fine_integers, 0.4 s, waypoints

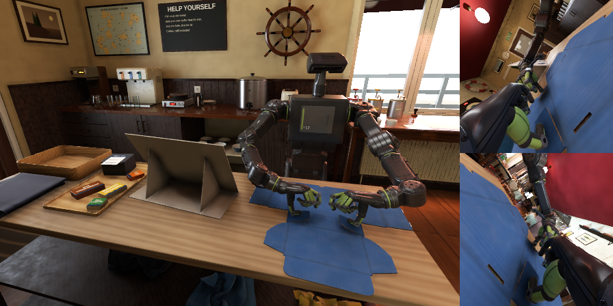R 647 -40 25, 35 50 -79, -14 87 48, 29, tips 16 16 107, 16 78 108, 6 44 75, -10 40 66, -21 39 59. L 657 57 29, 29 -54 -79, 25 84 -48, 29, tips 16 -16 107, 16 -78 107, 6 -44 74, -10 -40 66, -21 -39 60. Base. Camera 1386 -122 518, -90 -25 -36, -26 97 -1
64685,-4010,2491,-665,26608,7249,2942,1566,1628,10682,1620,7766,10750,610,4375,7461,-1024,4003,6581,-2144,3908,5940,65707,5700,2937,2259,26673,-7692,2931,1612,-1639,10679,1616,-7785,10733,598,-4356,7439,-970,-4012,6611,-2143,-3912,5970,0,0,0

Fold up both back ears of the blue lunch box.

64208,-3902,1749,-840,25740,6893,3006,1527,1651,10701,1580,7768,10776,631,4311,7494,-1017,4007,6601,-2123,3883,6060,65067,5622,1812,2466,25887,-7333,2959,1582,-1656,10686,1621,-7826,10772,600,-4392,7524,-954,-4028,6664,-2087,-3910,5986,-30,-81,7
